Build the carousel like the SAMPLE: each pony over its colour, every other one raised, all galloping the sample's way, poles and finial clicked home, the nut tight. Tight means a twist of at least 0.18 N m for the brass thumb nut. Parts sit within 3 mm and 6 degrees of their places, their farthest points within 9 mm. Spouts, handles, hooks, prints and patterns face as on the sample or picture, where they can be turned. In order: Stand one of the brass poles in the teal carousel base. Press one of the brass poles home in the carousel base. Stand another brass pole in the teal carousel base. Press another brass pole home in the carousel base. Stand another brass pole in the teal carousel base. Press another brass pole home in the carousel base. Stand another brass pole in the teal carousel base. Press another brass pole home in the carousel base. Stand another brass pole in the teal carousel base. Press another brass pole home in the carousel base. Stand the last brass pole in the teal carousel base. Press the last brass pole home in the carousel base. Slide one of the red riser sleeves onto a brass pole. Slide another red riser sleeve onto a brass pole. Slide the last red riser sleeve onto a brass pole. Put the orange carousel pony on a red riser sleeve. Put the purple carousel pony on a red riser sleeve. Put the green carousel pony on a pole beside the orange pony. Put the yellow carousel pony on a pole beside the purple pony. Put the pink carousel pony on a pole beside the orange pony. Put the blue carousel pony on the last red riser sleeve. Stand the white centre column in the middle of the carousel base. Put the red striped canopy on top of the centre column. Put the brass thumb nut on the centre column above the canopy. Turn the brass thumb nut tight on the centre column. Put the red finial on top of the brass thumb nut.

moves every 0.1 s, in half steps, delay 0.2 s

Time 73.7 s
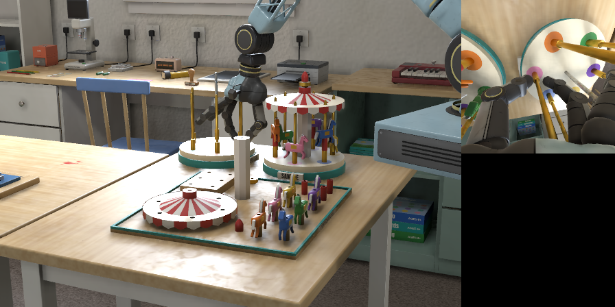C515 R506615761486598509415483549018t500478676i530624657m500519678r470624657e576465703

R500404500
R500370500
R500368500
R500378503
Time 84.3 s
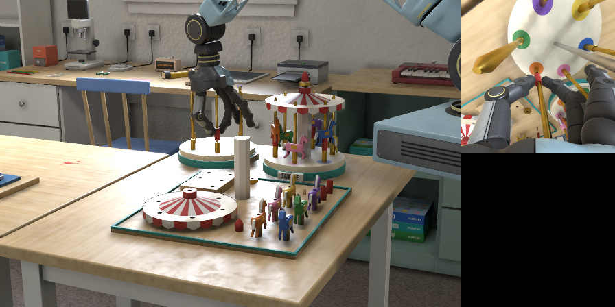C515 R488608751508600504582491557009t500483675i530596676m500516677r470595676e550472683

Rt500499500m500500499
Rt500496500i500501499m500503500r500502499
Rt500493500i500510494m500506500r500510496
Rt500494500i500516491r500520490
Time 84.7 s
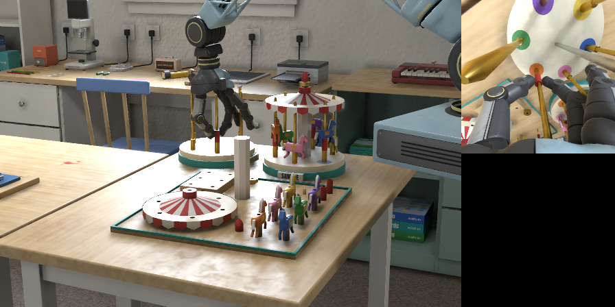C515 R488609751508600504582491557013t500481676i530598676m500517677r470595675e550472683

Ri500519487m500503500r500518490
Rt500499500i500514490r500516489
R500498500i500510491m500500501r500511491
R500482500i500511491r500509493
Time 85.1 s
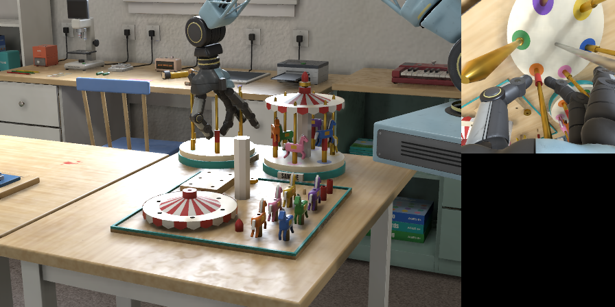C515 R488609751508600504582491557024t500476676i530613667m500522677r470612667e550472683

R500462500
R502426501i500508493
R502402501i500504496r500501499
R500398500i500502498
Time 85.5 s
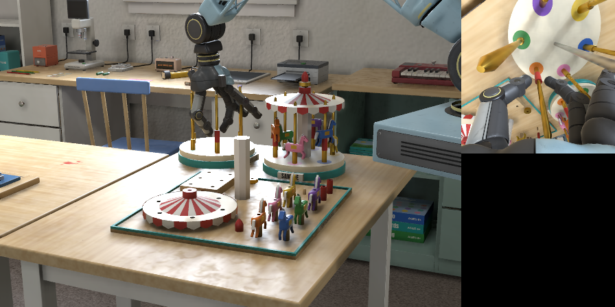C515 R488606751508600504582491557024t500475676i530621660m500523678r470624658e551470682

R500416497t500499500m500501500
R498434489i500503497e521472488
R500440476
R516438447500502500500
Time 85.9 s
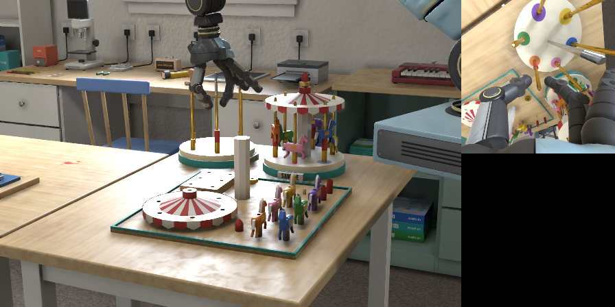C515 R489587751507600505582491557024t500475676i530623659m500523678r470625657e556462678

R534438419
R554448398501504498500
R567464391500504497500
R576484389500504497500
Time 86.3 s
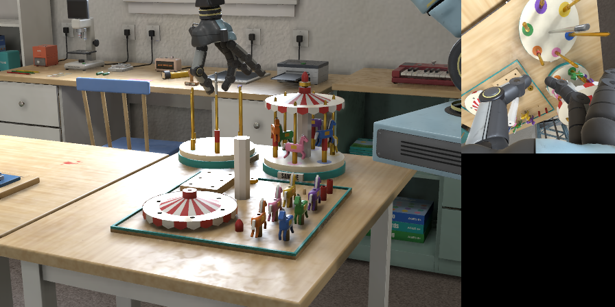C515 R491574741507600505582491556026t500475676i530622659m500523678r470625657e563452670

R581496388500504497500
R586508392500504497500
R587518398500504497500
R591530403498504499500
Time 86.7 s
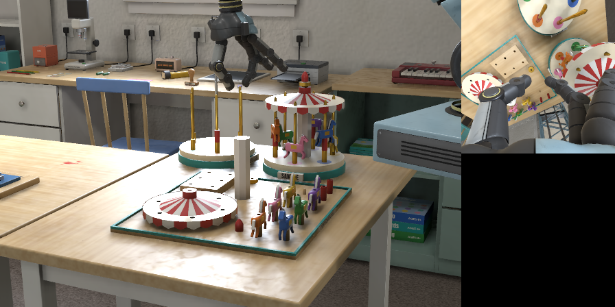C515 R506570719508600505584490554026t500474676i530622659m500524678r470625657e577438655

R593540407498504499500
R592550414
R593560424500502497500
R591574435501502498500
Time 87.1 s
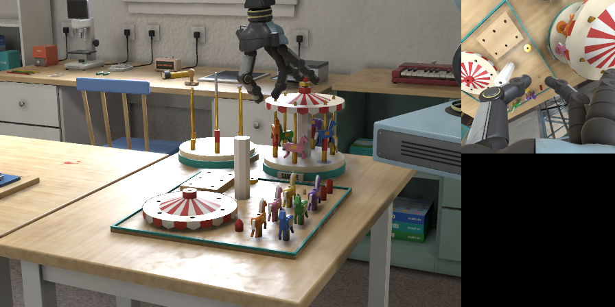C515 R525575699508600505585490552026t500474676i530622659m500524678r470625657e590430645

R590586447
R585596461498502499500
R580600474498502499500
R568596488
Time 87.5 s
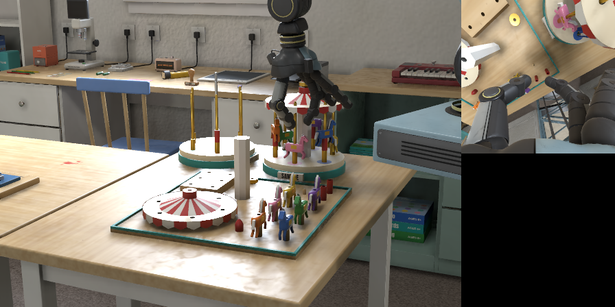C515 R543590685509599506586490550026t500474676i530622659m500524678r470625657e594429642

R554586497e443532545
R536562504
R521540505
R510516503
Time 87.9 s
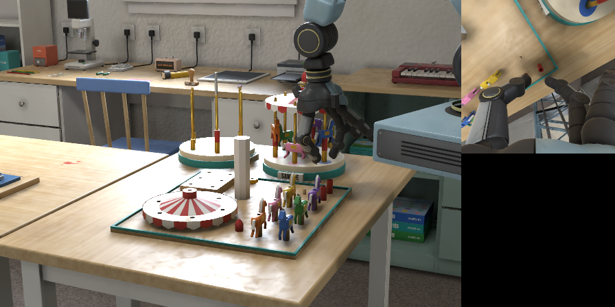C515 R557610682509599505586490550026t500474676i530622659m500524678r470625657e583434649

hold
R500500500
hold
hold
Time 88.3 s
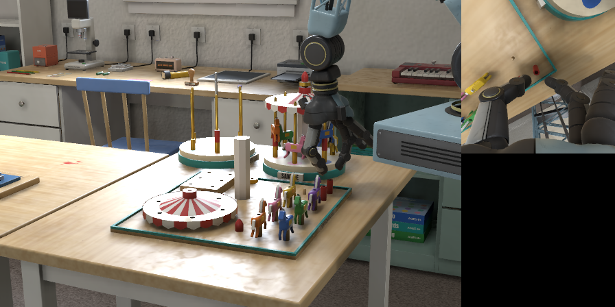C515 R560615682509599505586490550026t500474676i530622659m500524678r470625657e579437653

hold
hold
R498512503
R498524506
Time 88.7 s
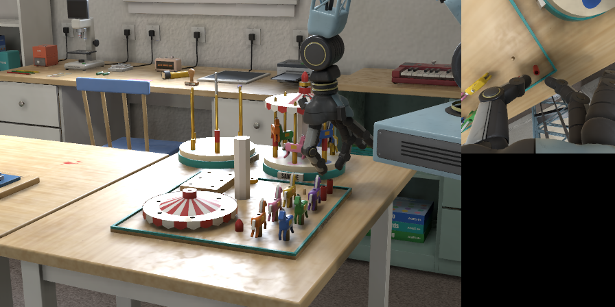C515 R560615682509599505586489550026t500474676i530622659m500524678r470625657e579437652

R498538506
R498542503t500502500i500502498m500497500
R499536502t500505500m500494500
R499524502
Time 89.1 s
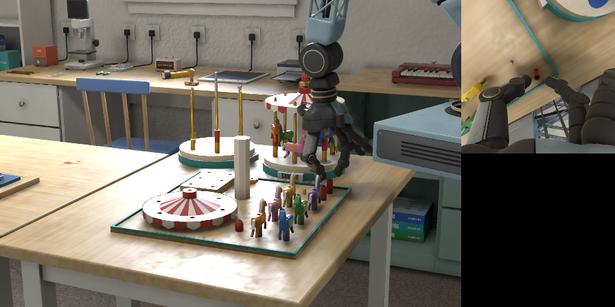C515 R560621683509599505586489550026t500474676i530622659m500524678r470625657e574440655

R500512500t500505500m500494500
Rt500505500m500494500
Rt500505500m500494500
Rt500502500m500497499
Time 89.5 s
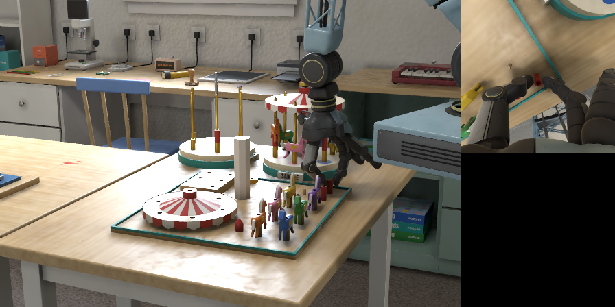C515 R560625683509599505586489550014t500479676i530621660m500517679r470625657e569444658

R500496500t500503498i500502498m500492496r500498502
R500482500t500508496i500499501m500486493r500494505
R500462500t500511495i500495504m500482492r500493506
R502430501i500492506r500493506
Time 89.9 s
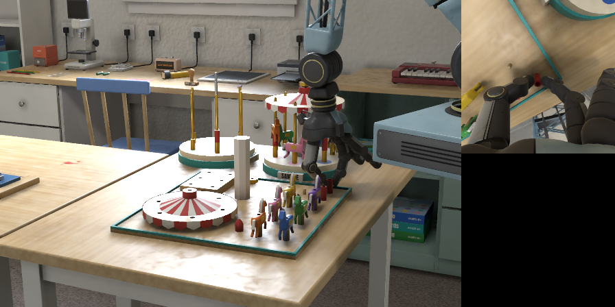C515 R560625683509599505586489550010t500481676i530621661m500514678r470624657e569444658

R500402500i500492506r500492506e585440431
R500386500i500492506r500492506
R498386499i500492505r500492506
R499392502i500494504r500492505
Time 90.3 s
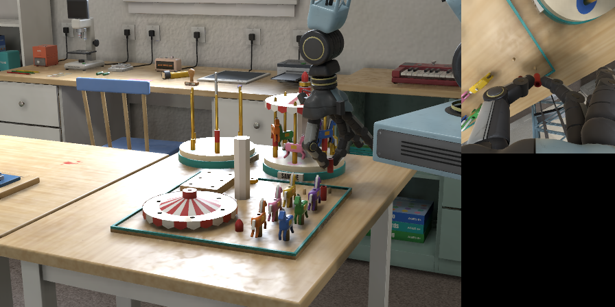C515 R560609683509599505586490550009t500482675i530613667m500514677r470615665e581435650

R499402502
R495408504501496498500i500496502r500497502
R485412511500490497500i500497502r500495503
R473416527498476499500
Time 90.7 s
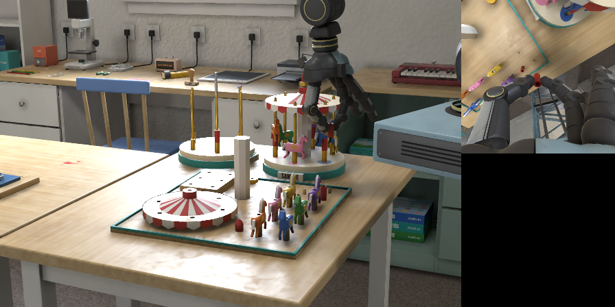C515 R560588683508599505586490550009t500482675i530606671m500514677r470606671e603425639

R460424545498462499500i500497501r500497501
R454434560500450500500i500499500r500499501
R451448568500444500500r500498501
R450462572500442500500i500497501m500484493
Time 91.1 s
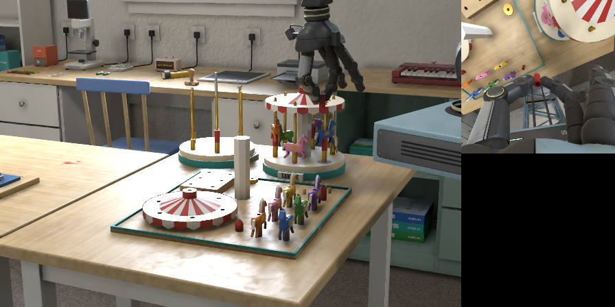C515 R553571690508599507575490566009t500482675i530602674m500514677r470602673e615423635

R449472574500442500500t500511496r500501499
R447476576500442500500i500495502r500500499
R451480578500442500500i500495502r500499500
R452486579500442500500r500497501
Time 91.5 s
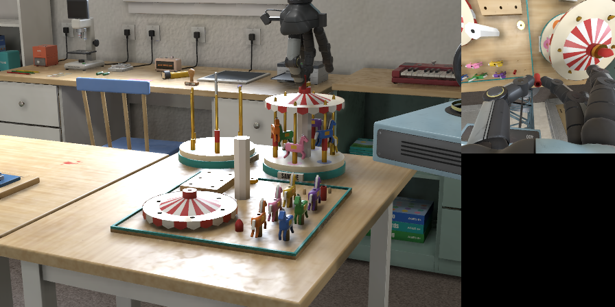C515 R543563704504599509542490590009t500482675i530599674m500514677r470601674e611424638

R452490579502442501500r500495502
R452494579500442503500
R453496582500442503500
R453498585502442501500
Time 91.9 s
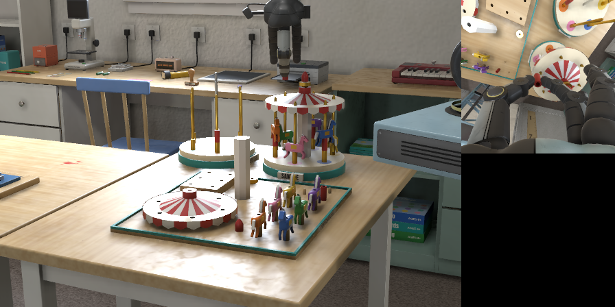C515 R533560720501599510502490599009t500482675i530595676m500514677r470597675e602427645

R453500585502444501500
R453504585500444503500
R455508586500444503500
R457510590500446503500
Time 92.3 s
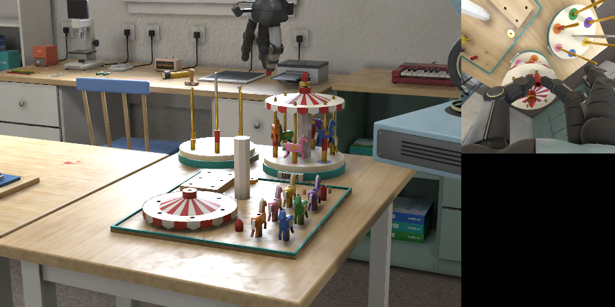C515 R523560737497599510463490592009t500482675i530595676m500514677r470596676e593432656

R457514593502446501500
R458518595500450500500
R460524599500452503500
R467530597500460503500
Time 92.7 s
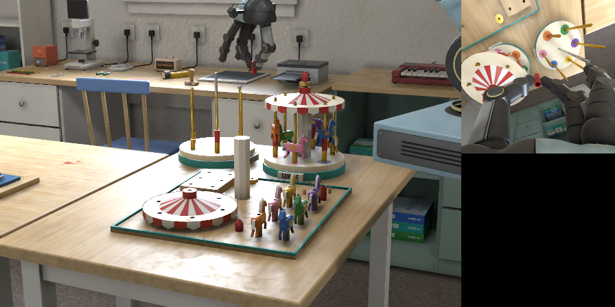C515 R514562756493599507430490571009t500482675i530595676m500514677r470596676e586439671

R477536592500472503500
R486534574502484501500
R495528551
R501516526
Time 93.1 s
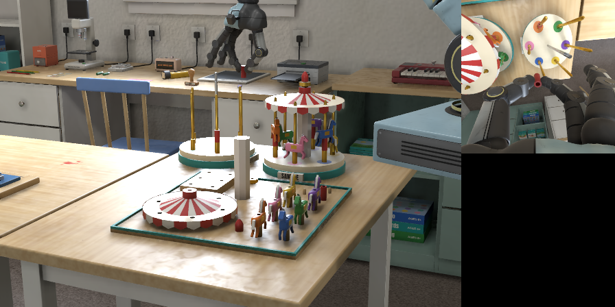C515 R507569775491600505415490551009t500482675i530595676m500514677r470596676e580451688

R501506508502500501500
hold
hold
hold
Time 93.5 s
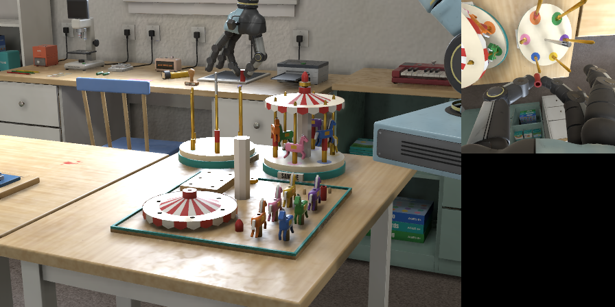C515 R507572780491599505414490550009t500482675i530595676m500514677r470596676e579456694

R500500500
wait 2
R493500502500500497500
R486502505499500494500
R485510504499500494500
R490514503
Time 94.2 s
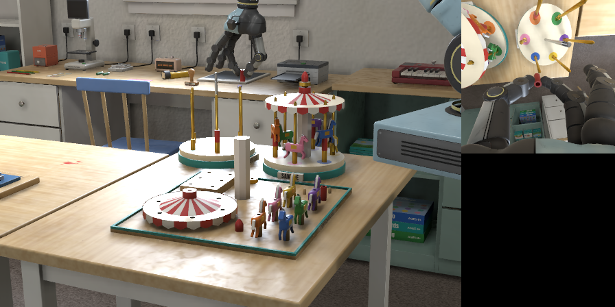C515 R507572780491599505414490550009t500482675i530595676m500514677r470596676e578456694

R499516502
R500516503
R502516501
R500516500
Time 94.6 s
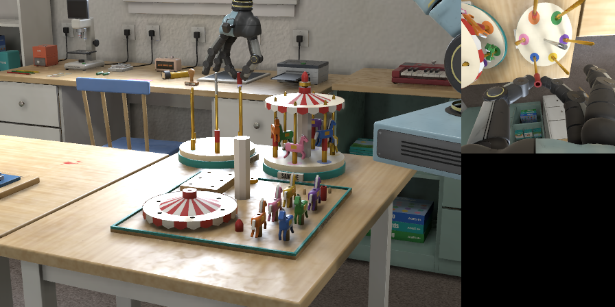C515 R505574781494600505414492550009t500482675i530595676m500514677r470596676e575459695

R500524500
R500534500
R500552500
R501566498
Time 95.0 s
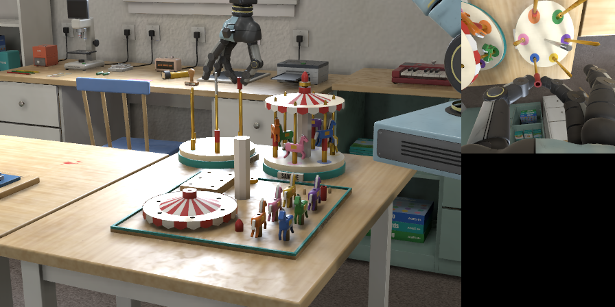C515 R505578781494600505414492550009t500482675i530595676m500514677r470596676e575460696

R501574498m500485494r500499501
R500572500
R500572500
R500572500
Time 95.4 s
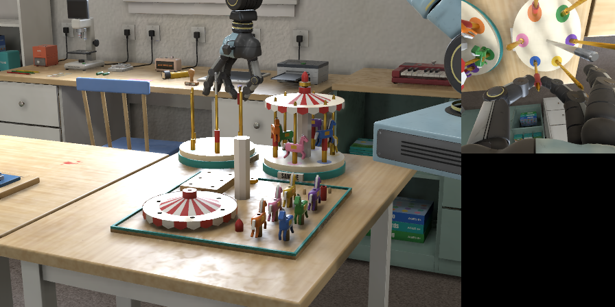C515 R505590781494600505414492550009t500482675i530595676m500514678r470595676e572465699

R501562498
R501548498t500508497m500488496
R501532498t500503499m500496499
R500518500t500499500m500500499
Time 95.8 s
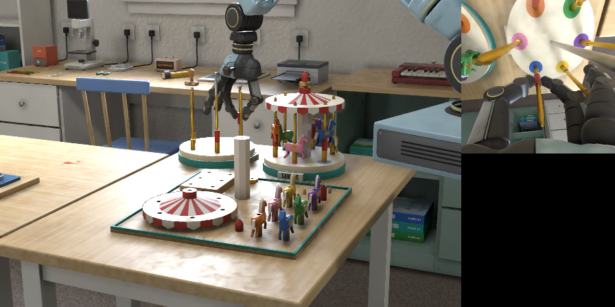C515 R505605781494600505414492550009t500482675i530595676m500514678r470595677e569471703

R500508500m500500499
R500502500t500499500m500500499
Rt500499500m500501500
Rt500497500m500503500
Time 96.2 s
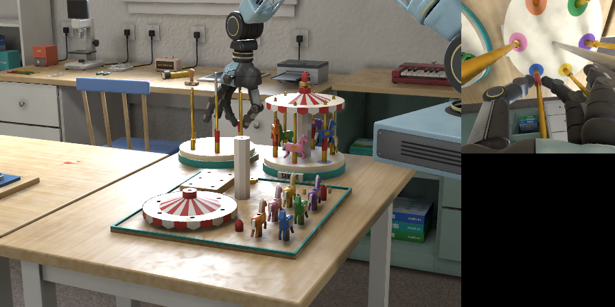C515 R505609781494600505414492550012t500481675i530595676m500516678r470595677e568473705

Rt500494500i500510495m500507500r500510495
Rt500494500i500519489r500517491
Rt500497500i500520488m500504500r500518489
Ri500519487r500515490
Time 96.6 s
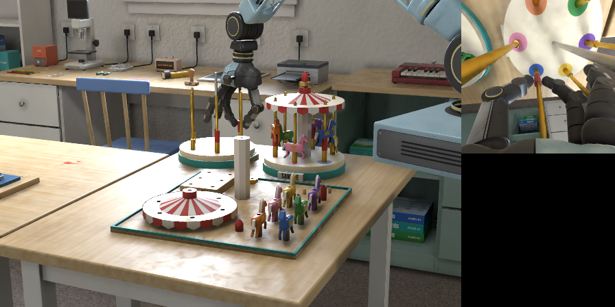C515 R505609781494600505414492550017t500478676i530596675m500519678r470596676e568473705

R500496500i500513491r500512491
R500482500i500509493r500511491
R500460500
R500424500
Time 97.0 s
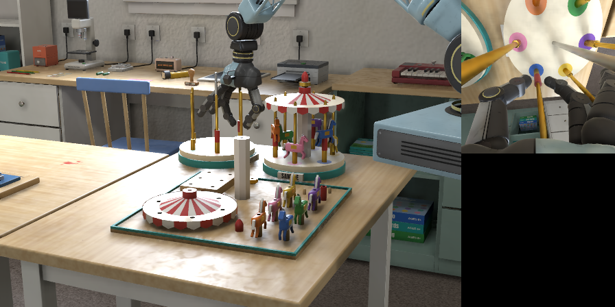C515 R505609781494600505414492550024t500475676i530620661m500522678r470617664e568473705

R500394500r500502498
R500378500
R500380500t500499500m500501500r500501499
R500400500
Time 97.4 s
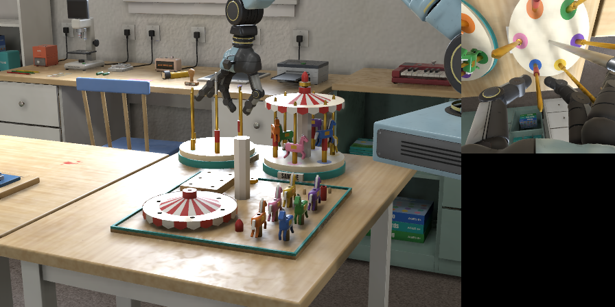C515 R505596781494600505414492550024t500475676i530624657m500522678r470624658e571467701

R500422497498498499500
R501442481498486499500
R504452464500474500500
R514462441500458500500
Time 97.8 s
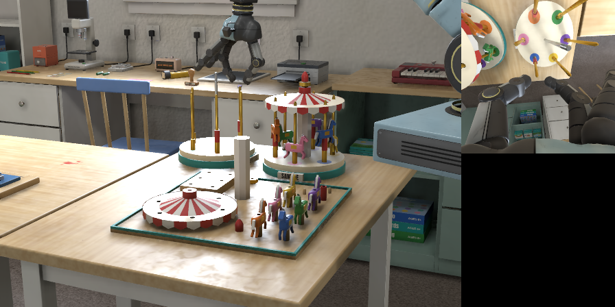C515 R505575781494600505414492550026t500474676i530624657m500523678r470624657e576459695

R520474425500448500500
R523488418497440500500
R526496417497440500500
R528502417497440500500
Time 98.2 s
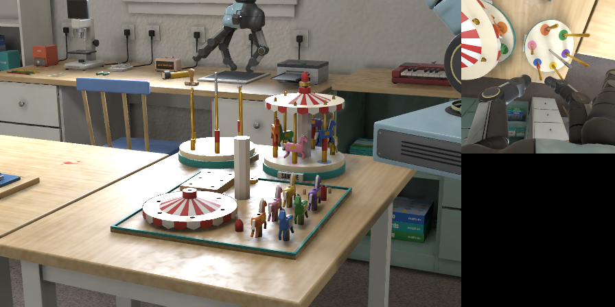C515 R507567770493600504403492525026t500474676i530624657m500523678r470625657e583450689

R528506417499440502500e536466467
R530510415497440500500
R530514418497440500500
R532516419498442499500
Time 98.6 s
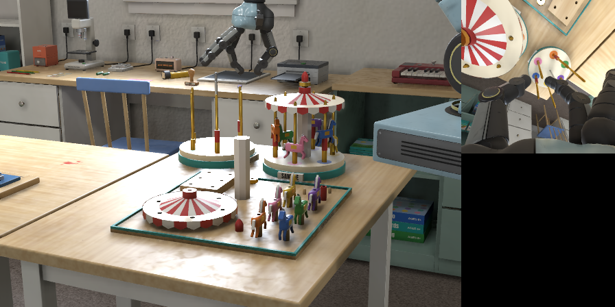C515 R513567753491600500402491482026t500474676i530624657m500523678r470625657e592443683

R532518419499442502500
R531522416497442500500
R533524418497442500500
R533526418498444499500
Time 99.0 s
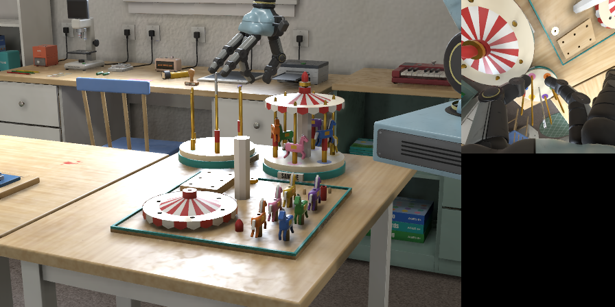C515 R519570736492600496418491443026t500474676i530624657m500523678r470625657e599437677

R534528416498444499500
R536532417498444499500
R537534418497446500500
R538536417497448500500
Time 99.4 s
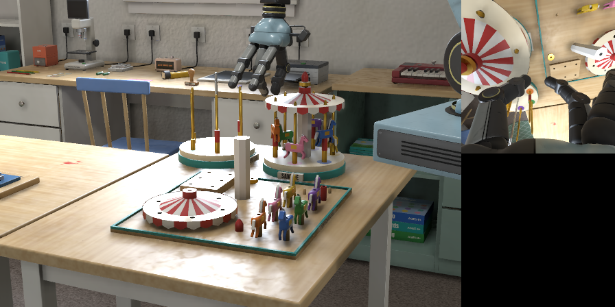C515 R526576719495600493447491415026t500474676i530624657m500523678r470625657e604434673

R538540417497448500500
R538544417498448499500
R540548418498450499500
R544554419498452499500
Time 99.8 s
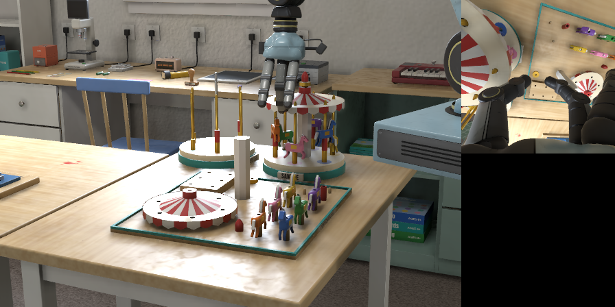C515 R534583702498600491483490402026t500474676i530624657m500523678r470625657e607432670

R546560420498456499500
R548568421498462499500
R550576425498468499500
R549580437498478499500
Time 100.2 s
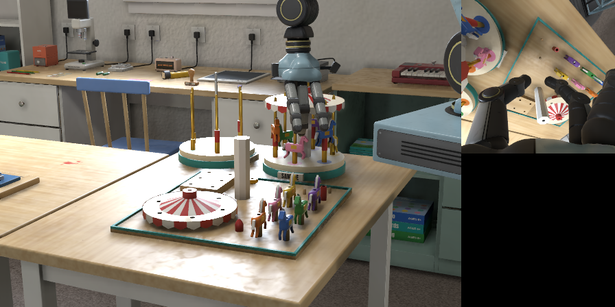C515 R543594685502600490517490402026t500474676i530624657m500523678r470625657e606432669

R543574452
R531556471499496502500
R521536485
R511518495500500500500
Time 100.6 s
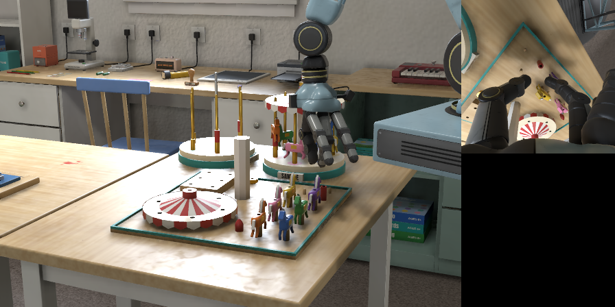C515 R552610672504599490533489406026t500474676i530624657m500523678r470625657e597436674

hold
hold
hold
hold
